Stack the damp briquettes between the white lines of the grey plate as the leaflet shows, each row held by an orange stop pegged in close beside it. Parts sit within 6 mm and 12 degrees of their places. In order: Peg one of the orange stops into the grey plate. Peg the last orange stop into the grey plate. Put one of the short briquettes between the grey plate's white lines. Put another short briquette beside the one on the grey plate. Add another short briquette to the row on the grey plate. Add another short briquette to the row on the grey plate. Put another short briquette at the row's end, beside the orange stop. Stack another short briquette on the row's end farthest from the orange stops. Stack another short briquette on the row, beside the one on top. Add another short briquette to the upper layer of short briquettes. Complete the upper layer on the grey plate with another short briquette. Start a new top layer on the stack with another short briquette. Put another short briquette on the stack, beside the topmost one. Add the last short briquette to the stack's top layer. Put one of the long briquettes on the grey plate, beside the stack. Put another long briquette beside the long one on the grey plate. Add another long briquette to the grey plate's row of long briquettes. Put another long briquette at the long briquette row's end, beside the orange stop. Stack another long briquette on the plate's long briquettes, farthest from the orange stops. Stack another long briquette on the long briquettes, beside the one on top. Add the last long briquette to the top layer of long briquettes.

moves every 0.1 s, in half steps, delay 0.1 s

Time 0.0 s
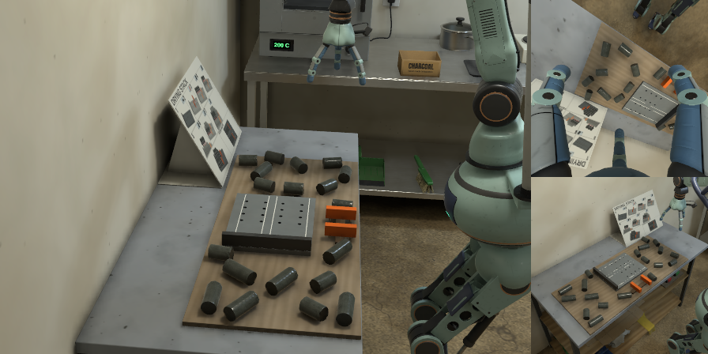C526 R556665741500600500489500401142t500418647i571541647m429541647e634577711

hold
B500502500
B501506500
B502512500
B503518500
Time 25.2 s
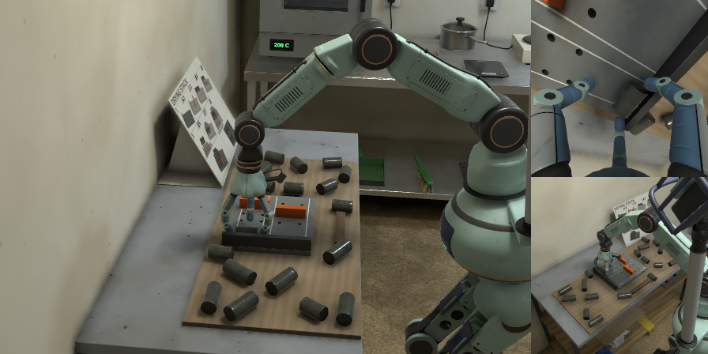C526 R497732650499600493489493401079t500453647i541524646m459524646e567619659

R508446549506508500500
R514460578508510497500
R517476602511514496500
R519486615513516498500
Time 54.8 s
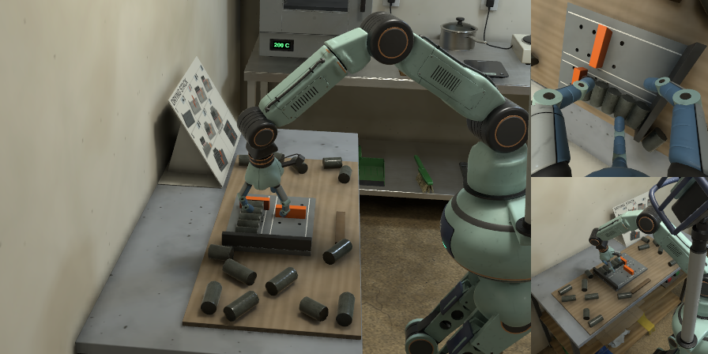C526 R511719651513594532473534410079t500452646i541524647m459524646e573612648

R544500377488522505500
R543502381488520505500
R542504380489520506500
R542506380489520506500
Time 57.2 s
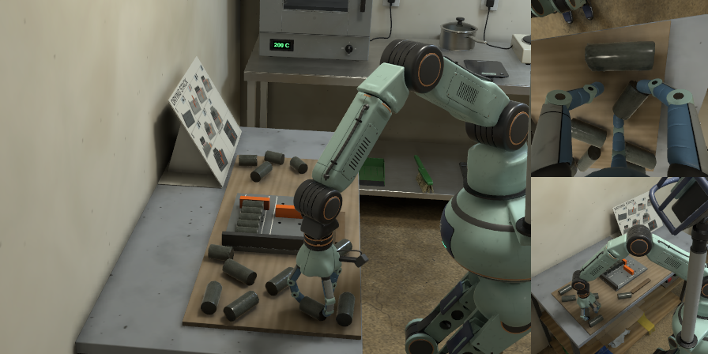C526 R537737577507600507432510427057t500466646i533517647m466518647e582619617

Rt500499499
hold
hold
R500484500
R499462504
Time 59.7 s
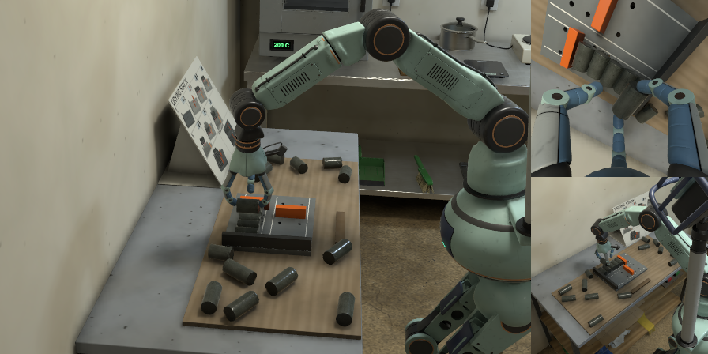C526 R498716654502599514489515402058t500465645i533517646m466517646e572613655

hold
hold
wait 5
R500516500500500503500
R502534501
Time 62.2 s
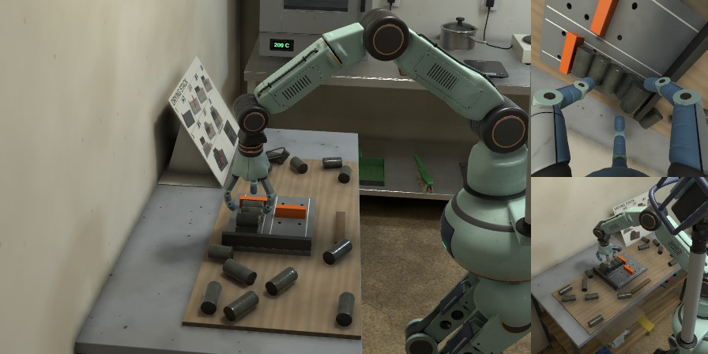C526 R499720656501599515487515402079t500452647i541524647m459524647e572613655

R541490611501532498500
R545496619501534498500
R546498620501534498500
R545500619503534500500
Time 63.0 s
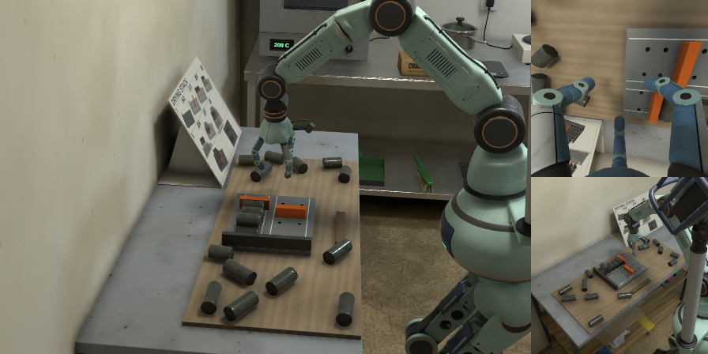C526 R519717707510599513441517421079t500452647i541524647m459524647e579605677

R545510619503534497500
R545512619503534497500
R545514616501532498500
R544520613503532500500
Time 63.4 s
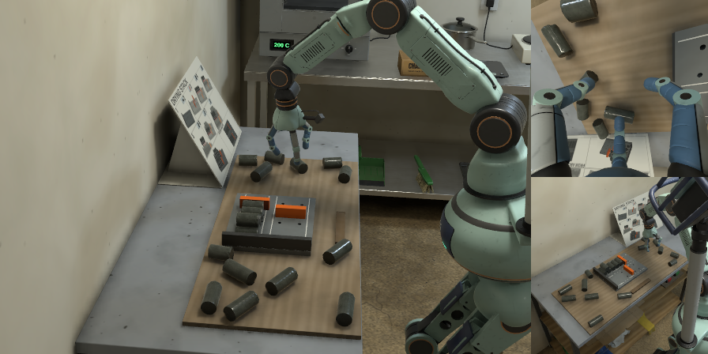C526 R529720733514598511423518439079t500452647i541524647m459524647e581607690

R543526609504532498500
R534534588503524497500
R522536559501516498500
R510522528
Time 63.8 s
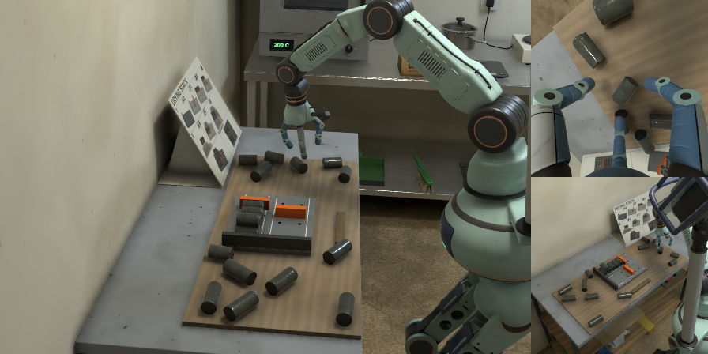C526 R537726753518598508412520456079t500452647i541524647m459524647e582614703

R503508508502502501500
hold
hold
R497514500
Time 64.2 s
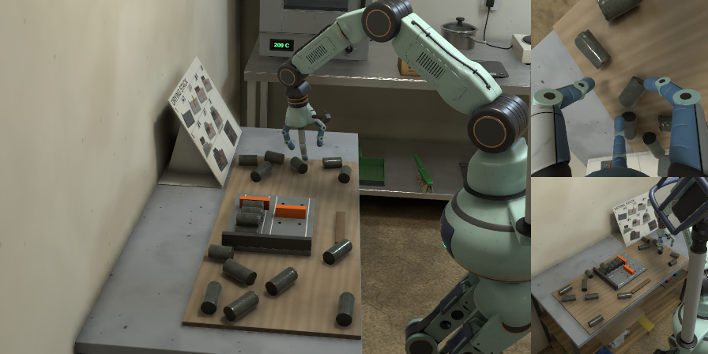C526 R538728756517598508411519458079t500452647i541524647m459524647e582616706

R494530500t500501500i499499500m501499500
R496538502t500505499i494497499m506497499
R499536502t500505500i496498500m504498500
R500530500t500512500i490494500m510494500
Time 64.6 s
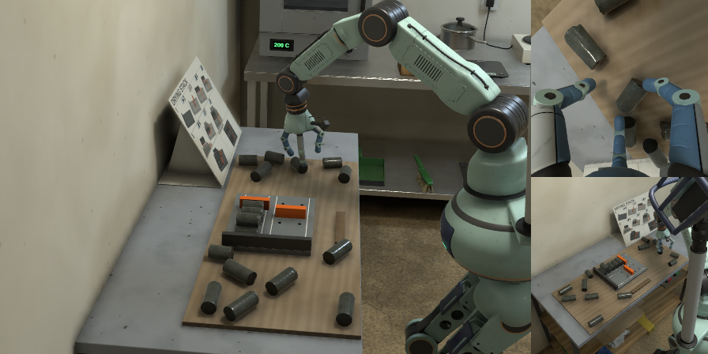C526 R537733756518598508411519458075t500454646i539523647m461523647e580620707

R500520500t500511500i490494500m510494500
R500510500t500508500i493496500m506496500
Rt500499500i497499499m503499499
Rt500499499i494499498m506499498
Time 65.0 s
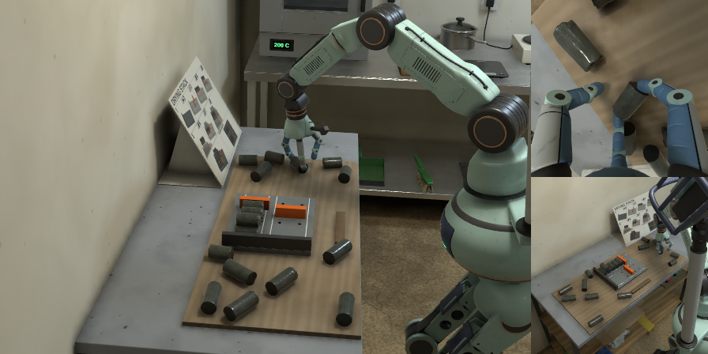C526 R537737756517598508411519458057t500466646i534518647m466517647e579622708

hold
R500504500
hold
Ri494499499
R503494500
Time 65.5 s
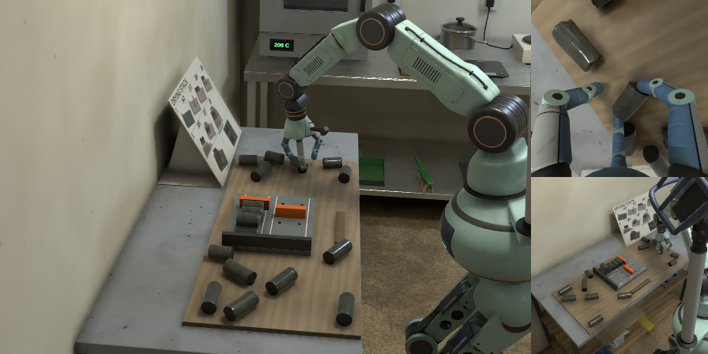C526 R537737756517598508411519458057t500465645i534517646m467517646e579622708

R503474500
R498452493501498498500
R490436475500492500500
R478434449500484500500
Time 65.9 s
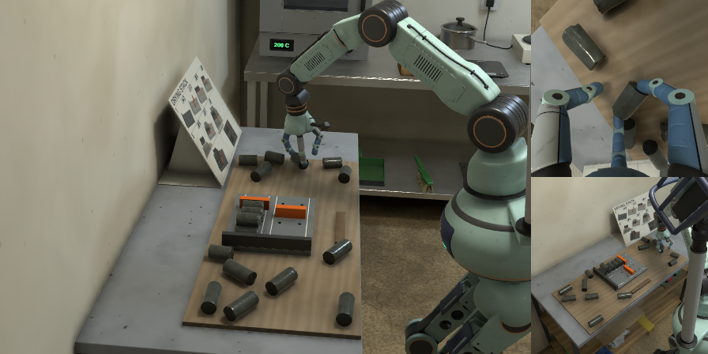C526 R537734756517598509411519458057t500465645i534517646m467517646e580619706

R466442420500476500500
R459456401498470499500
R458468394497468500500
R456476392497466500500
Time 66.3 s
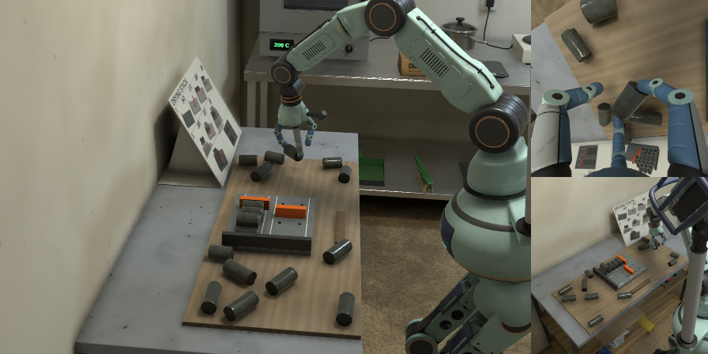C526 R531720740516598512420519443057t500465645i534517646m467517646e581609695

R456482390499466502500
R456486390499466502500
R456488390496466502500
R454490388496466502500
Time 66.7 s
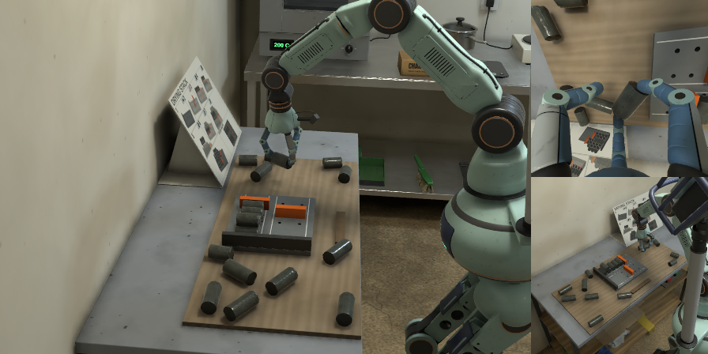C526 R521716716511598515437519425057t500465645i534517646m467517646e580605683

R454492388497466500500
R456494390497466500500
R456498387497464500500
R456500390499466502500
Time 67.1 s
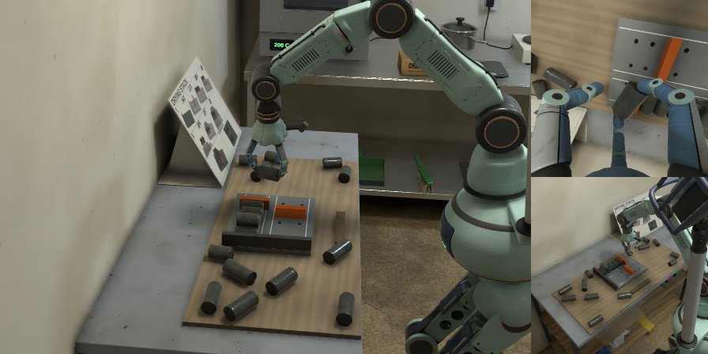C526 R511714692507599515459517411057t500465645i534517646m467517646e578605672

R456502392496466502500
R459506401496468502500
R469510423497476500500
R480510450499484502500
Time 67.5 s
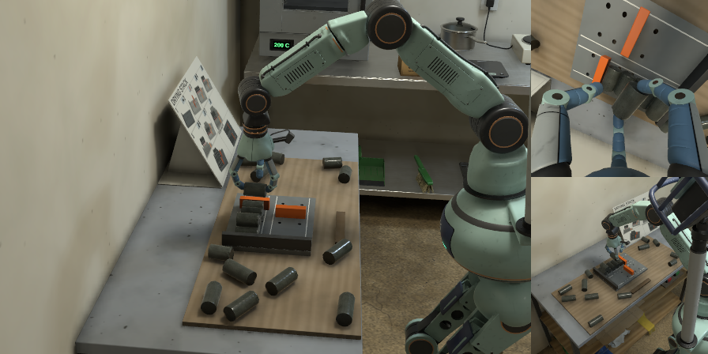C526 R502714671503599515480516403057t500465645i534517646m467517646e574609661

R490506478
hold
hold
hold
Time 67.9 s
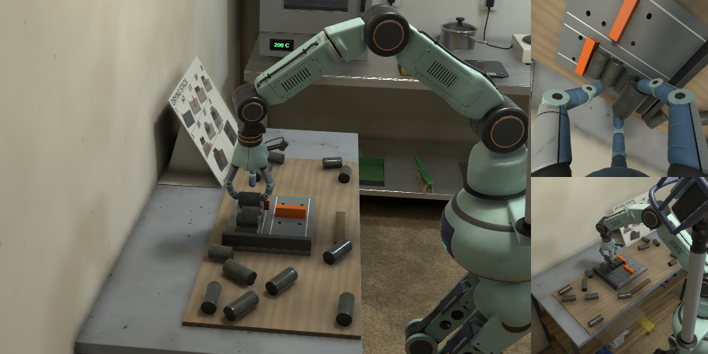C526 R499716662501599515489515402057t500465645i534517646m467517646e573611658

hold
hold
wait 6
R500518500500502500500
R498536499
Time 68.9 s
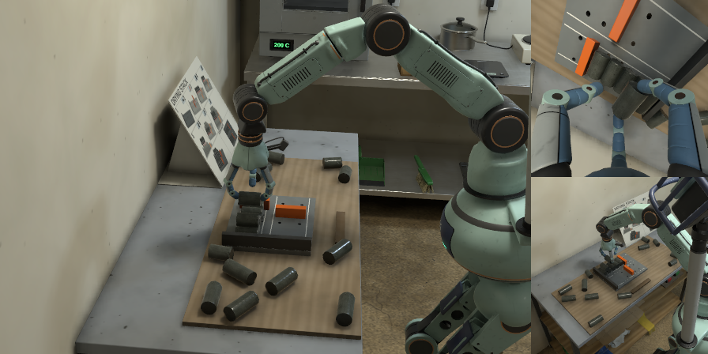C526 R499716662501599515489515402057t500465645i534517646m467517646e573611659

R498544499
R500540497
R501526496
R501516496m505499499
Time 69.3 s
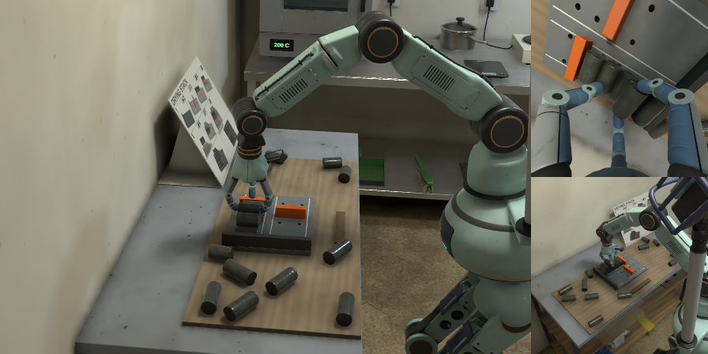C526 R498725662502599515488515402057t500465645i534517646m467517646e570615658

R500508497t500497501i497501500m502501500
Rt500491501i503504500m497504500
R500504500t500489501i507506501m493506501
Rt500491501i507506501m493506501
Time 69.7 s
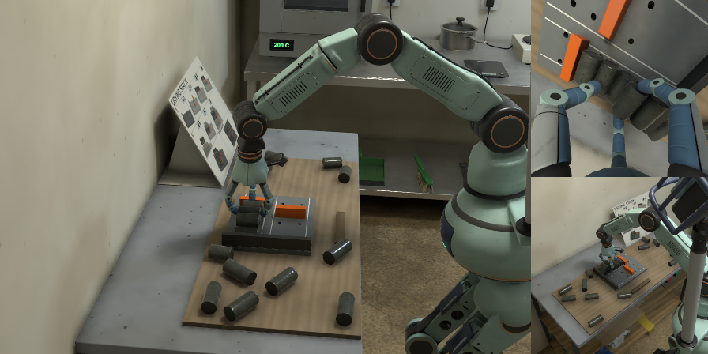C526 R498726661501599515488515402065t500459646i535519646m465519646e569616658

Rt500495500
Rt500498500
R500496500
R500478500
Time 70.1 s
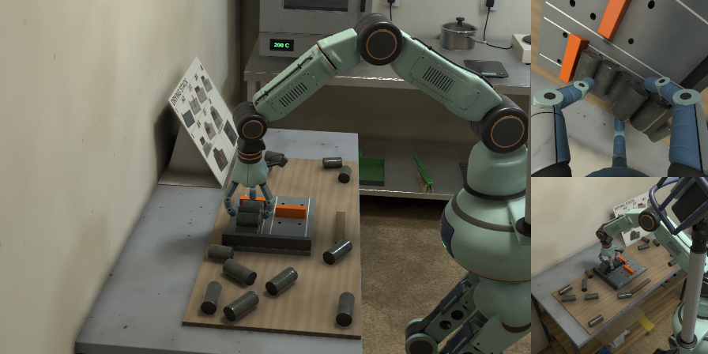C526 R498727661501599515488515402079t500453647i541524647m459524647e569616658

R502460504500504500500
R516456527500516500500
R531466556501530498500
R547478583501546498500
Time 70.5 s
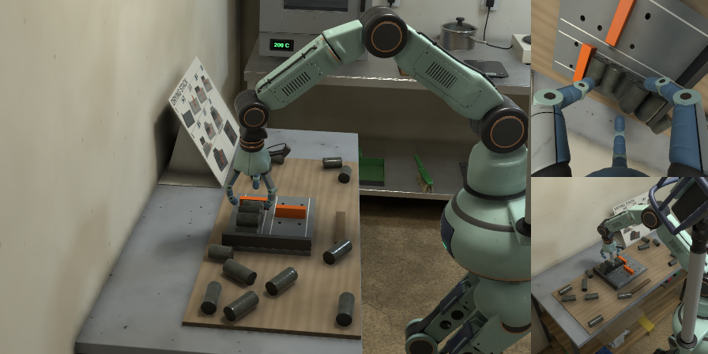C526 R500720664502599515483515403079t500452647i541524647m459524647e572612659

R560488598501556498500
R569496603501560498500
R573500601501560498500
R577502597503560497500
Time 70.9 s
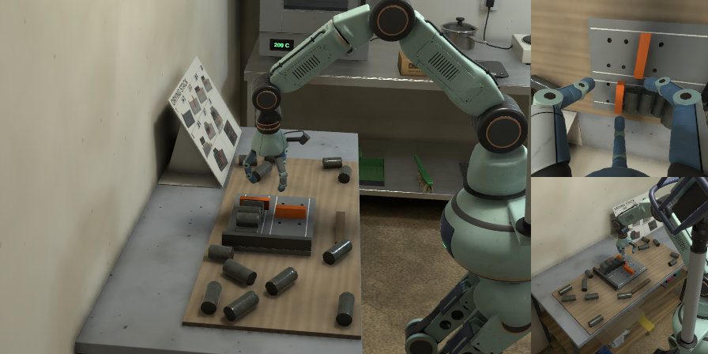C526 R514717686509599513443516419079t500452647i541524647m459524647e578605668

R580502597503558497500
R583504594501556498500
R585504588501556498500
R591506588501556496500
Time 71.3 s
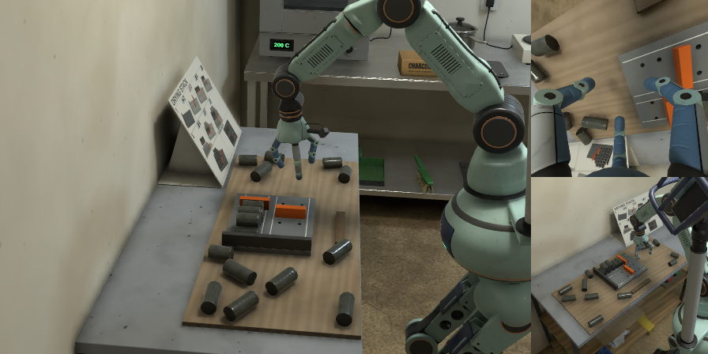C526 R532718706514599508415517451079t500452647i541524647m459524647e584600678

R592510583501554496500
R592512580501552498500
R596514579501552498500
R594518575500550497500
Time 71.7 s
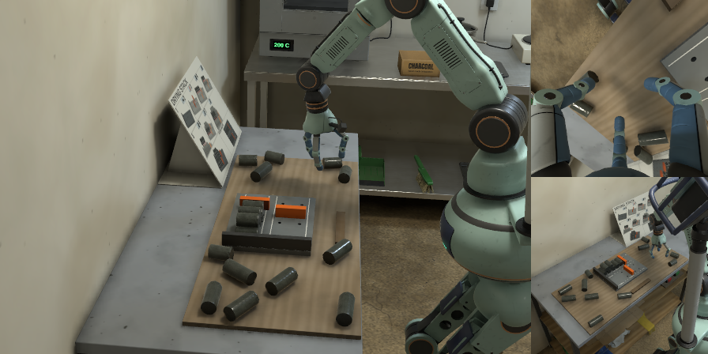C526 R552720724518598502402518489079t500452647i541524647m459524647e591597688

R593524570501546496500
R573532553501534496500
R549532532501524498500
R524520515
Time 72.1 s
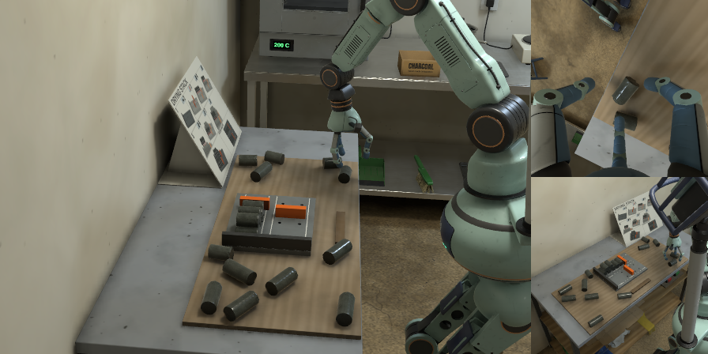C526 R570726737519598496404520519079t500452647i541524647m459524647e596598698

R509508505
R500500500500500500500
hold
hold
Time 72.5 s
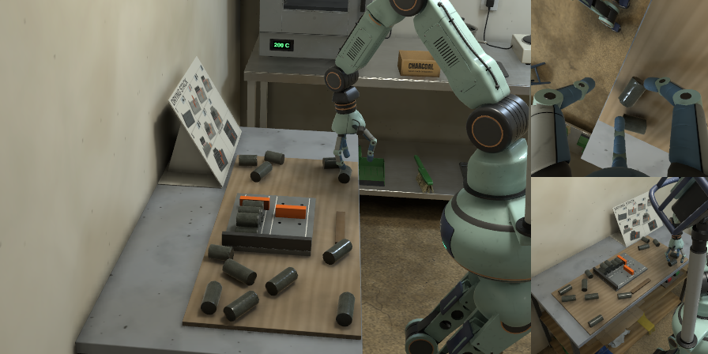C526 R572727738519598495404520522079t500452647i541524647m459524647e596599701

R499516504
R498532506501498498500t500501500i499499500m501499500
R499538504t500505499i494497499m506497499
R500536500t500505500i496498500m504498500
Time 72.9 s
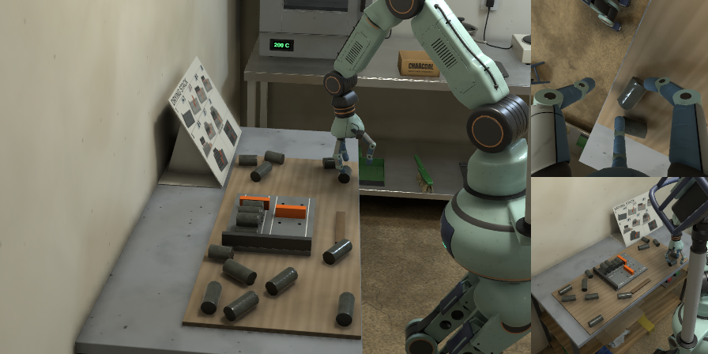C526 R572732739520598496404520521078t500453647i541524647m459523647e595601702

R501530498t500512500i490494500m510494500
R500520500t500512500i490494500m510494500
R500512500t500505500i499499500m504498500
Ri496499499m504499499
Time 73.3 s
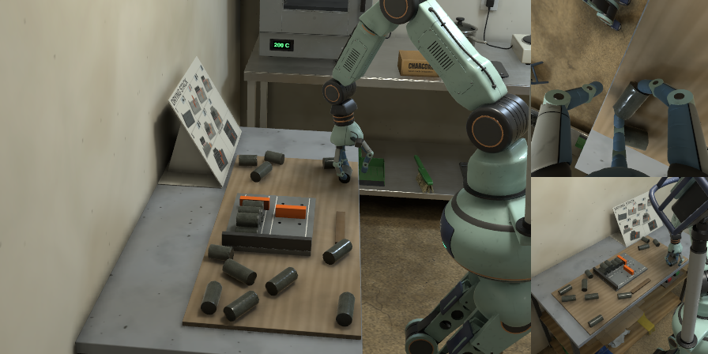C526 R571737739520598496404520522057t500466646i534518647m467518647e592604704

Rt500500499i493498498m506498498
hold
hold
hold
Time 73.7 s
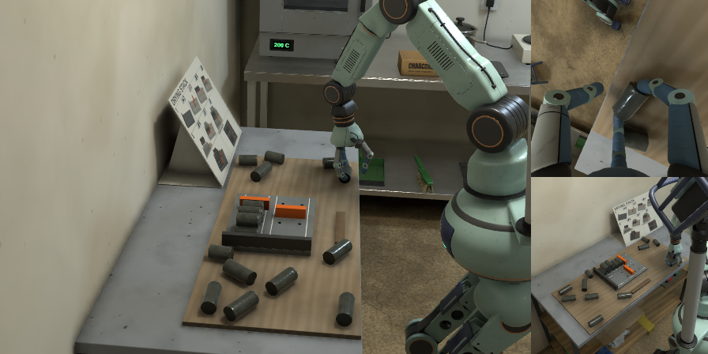C526 R572737738520598496404520522057t500466646i534517646m467517646e592605704

R500478500
R497454497500498500500
R480436483500486500500m506499499
R459428462500472500500
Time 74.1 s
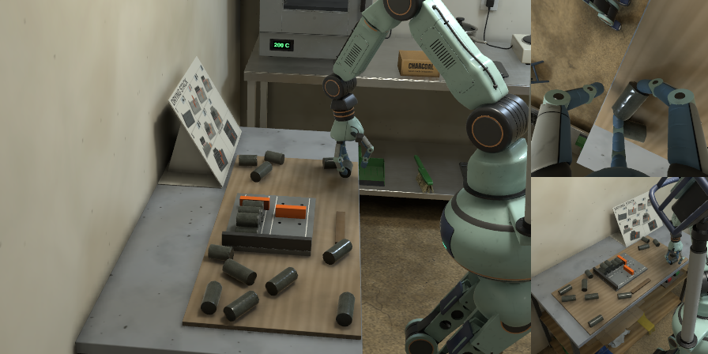C526 R571731738520598496404520520057t500466645i534517646m467517646e594602703

R435438438499458502500
R417454419499446502500
R408466411499438502500
R406474413499438502500
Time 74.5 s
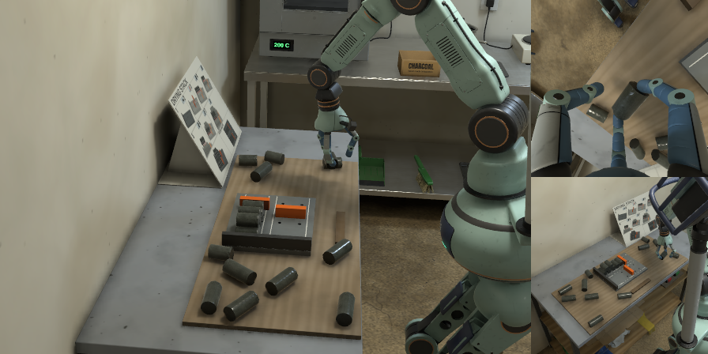C526 R556719724519598503403519486057t500466645i534517646m467517646e594595690

R405482411499438502500
R405486409497436503500
R406490407497434503500
R406492410497436503500
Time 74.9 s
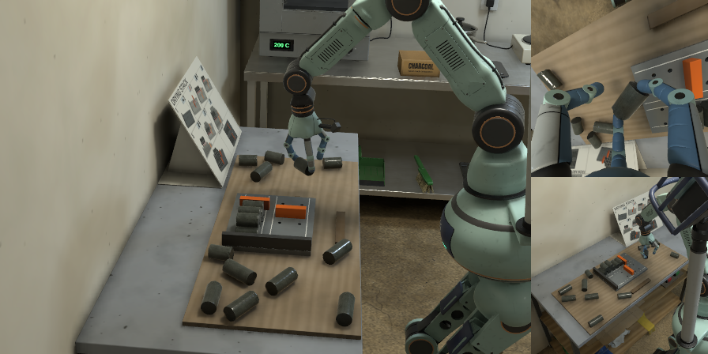C526 R535715705515598511420518442057t500466645i534517646m467517646e589596679

R405494409499436502500
R405496409499436502500
R406502410496436502500
R409506415496438502500
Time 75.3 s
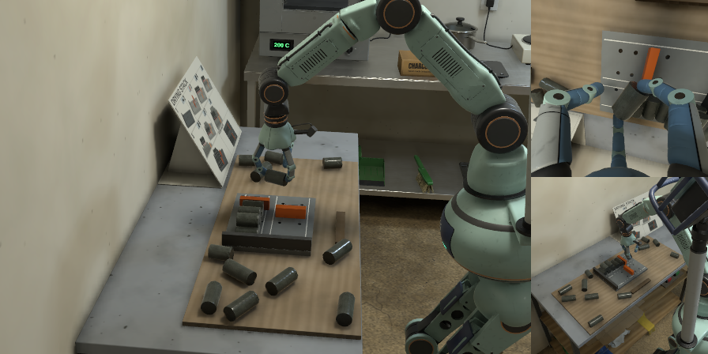C526 R515714685508599515456517412057t500466645i534517646m467517646e581601670

R426510430497450503500
R444512446499462502500
R470508474499480502500
R490502494
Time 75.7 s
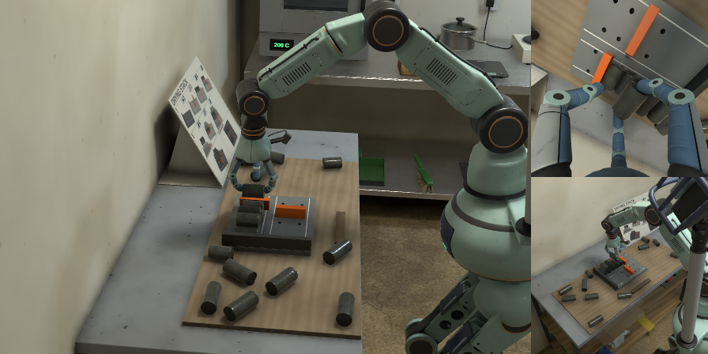C526 R500716671503599516489516402057t500466645i534517646m467517646e574610663

hold
hold
hold
R500500500
hold
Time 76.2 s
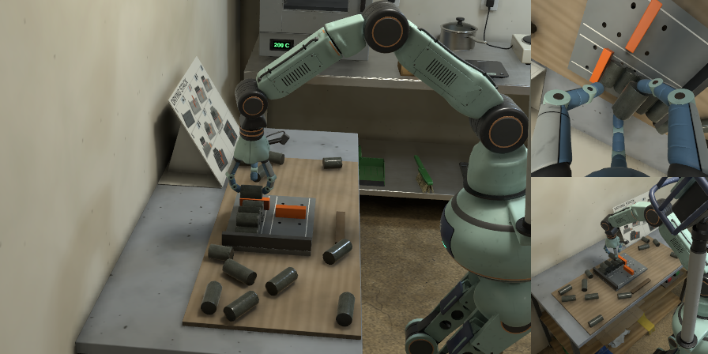C526 R500716671502599515489515402057t500466645i534517646m467517646e573610662

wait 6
R500518500
R501538498
R501544498
R498538499
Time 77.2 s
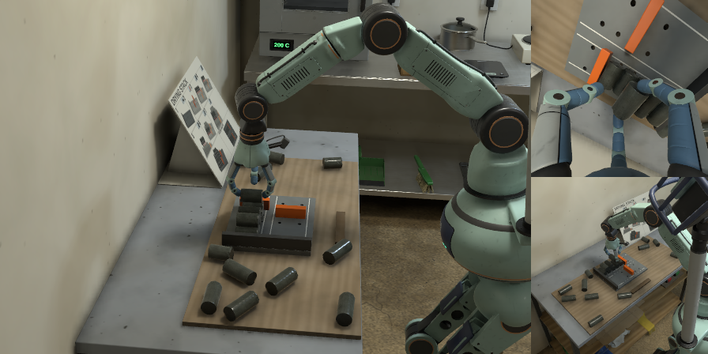C526 R500720671502599515489515402057t500466645i534517646m467517646e572612662

R500528497
R500516494499502502500
R501508496t500496501i497501500m503501500
R501506498500500500500t500491501i503504500m497505500
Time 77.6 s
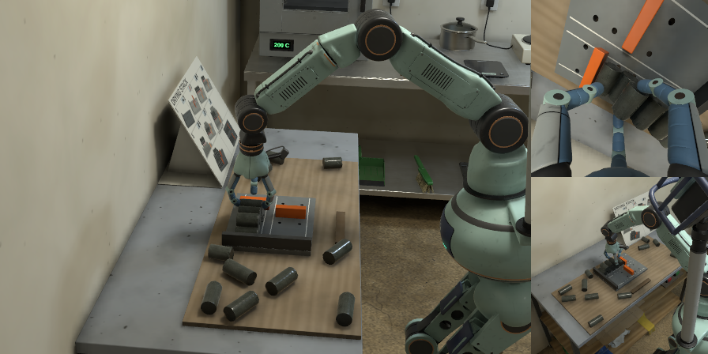C526 R499726670502599515488515402057t500466645i534517646m467517646e570615662

Rt500488501i507506501m493507501
Rt500491500i507506500m492506500
Rt500495500m494504500
Rm498501500
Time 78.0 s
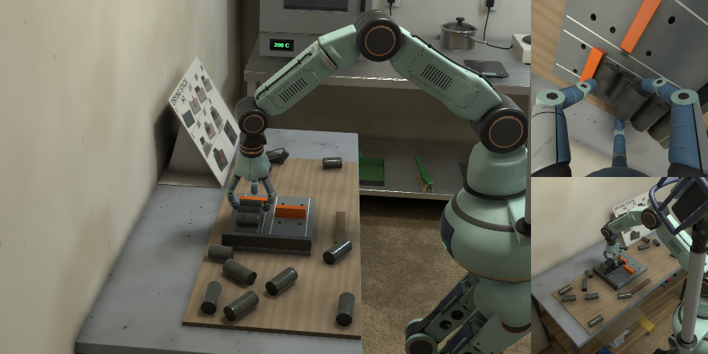C526 R499727670502599515488515402074t500455647i539522647m461522646e569615662

R500496500
R500478500
R498458506t500499500
R498456533m499500500
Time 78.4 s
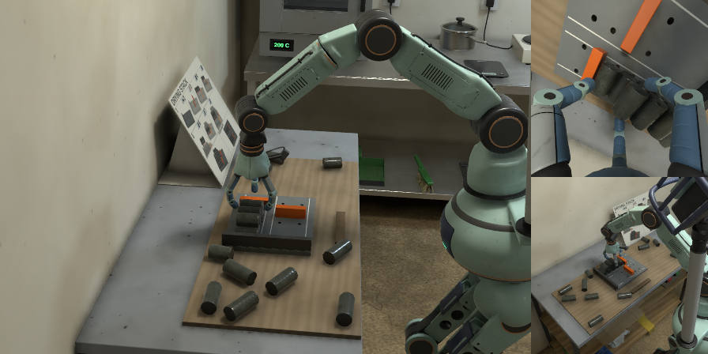C526 R500725670502599515488515402079t500453646i542524646m459524646e570614662

R497466567503498500500
R494480598506496500500
R494490617506496500500
R495498624506496500500
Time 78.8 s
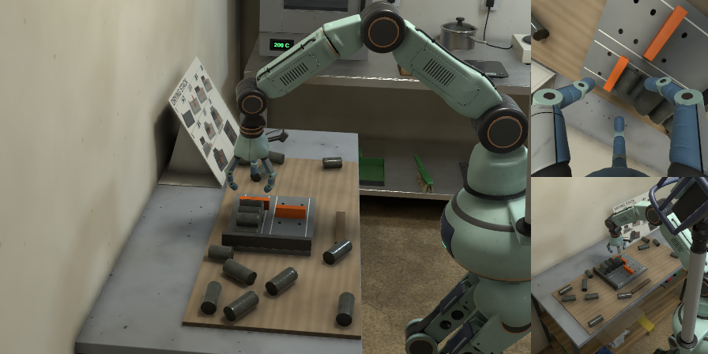C526 R499718680501599516490516402080t500452646i542524646m459523646e572612668

R496500626507494498500
R496502626507494498500
R493504627507496501500
R494506625507496501500
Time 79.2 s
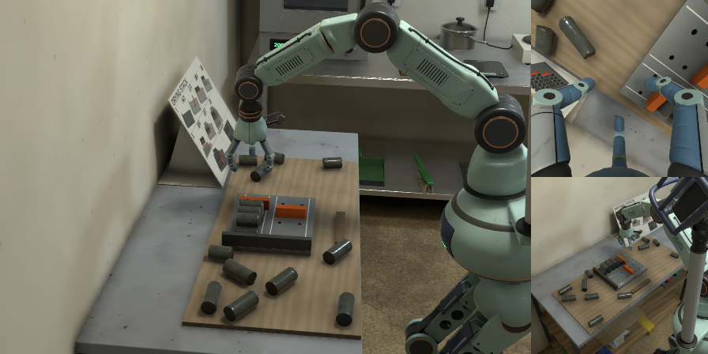C526 R498717710502598520494520402080t500452646i542524646m458523646e571616679

R494508625507496501500
R493510624507494501500
R494514625508494499500
R495520621507496501500
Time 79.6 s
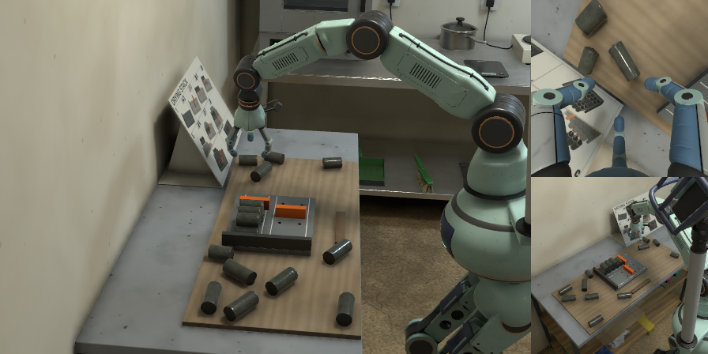C526 R497718734501597524497524403080t500452646i542524646m458524646e569624691

R495526615507496501500
R496534592
R497536561504498501500
R496524529
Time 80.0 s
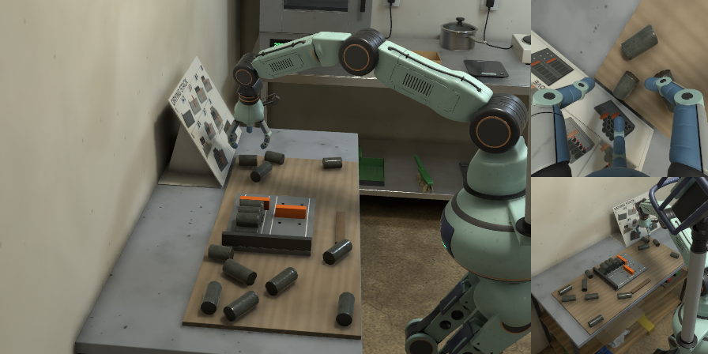C526 R496723760501596528500528404080t500452646i542524646m458523646e568639703

hold
hold
hold
R497516497500504500500
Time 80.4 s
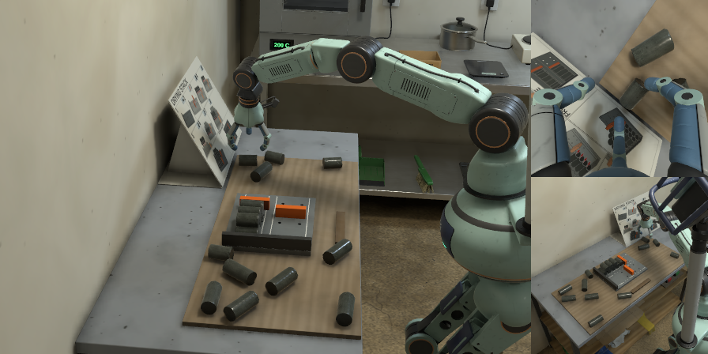C526 R495727766500596529501529404080t500452646i542524646m458523646e567643705

R494530495500508500500t500501500i499499500m501500500
R495540496t500504500i494497500m506497500
R498536499t500505500i496498500m504498500
R500530500500502500500t500512500i490494500m510494500
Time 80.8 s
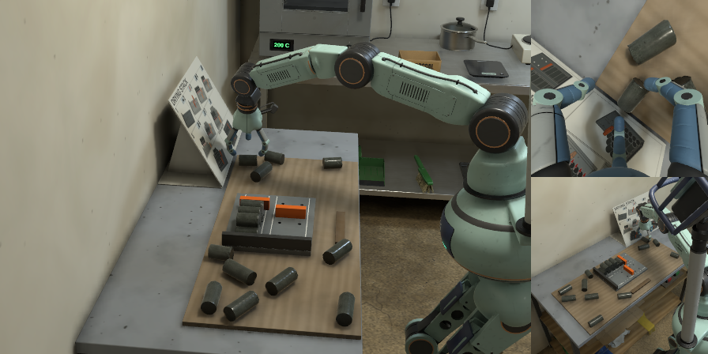C526 R495731765501596529497529404079t500453646i541524646m459523646e566648705

R500520500t500512500i490494500m510494500
R500510500t500511500i490494500m510495500
R500504500t500500499i497499499m503500499
Rt500499499i494499498m506499498
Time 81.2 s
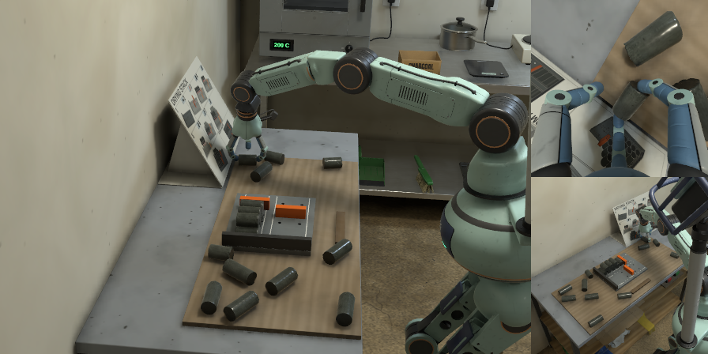C526 R495737765501596529496529404058t500465647i534518647m467517647e566651705

hold
hold
hold
R500480500
